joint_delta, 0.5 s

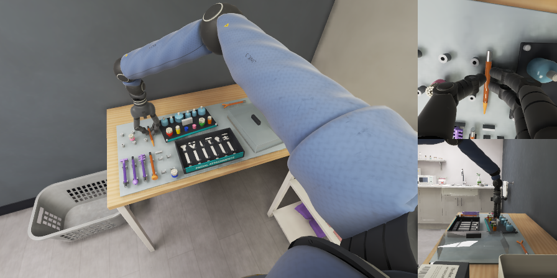R joints 95 8 -125 64 -61 19 -121, 933 -30 30, -1 0 -100, 1 -100 0, 4, tips 0 -13 177, 15 13 178, -15 13 179. Torso joints 702. Camera 133 -34 757, 63 -26 -73, -38 -93 0

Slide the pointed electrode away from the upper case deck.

R496491499481498504493496t500504499i500497499m500497499
